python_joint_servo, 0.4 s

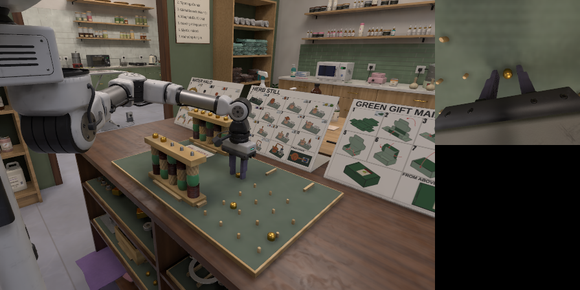R joints -48 94 98 108 88 81 120, 718 -48 31, 0 0 -100, -1 100 0, 36. Torso joints 604. Base. Camera 137 -560 431, 64 68 -36, 73 -69 1
arm.servo_j([-0.833, 1.646, 1.704, 1.885, 1.544, 1.419, 2.087])
arm.gripper.move(0.036)
torso.move(0.604)
base.move(0.000, 0.000, 0.000)

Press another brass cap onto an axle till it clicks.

arm.servo_j([-0.833, 1.645, 1.706, 1.885, 1.546, 1.418, 2.087])
arm.gripper.move(0.008)
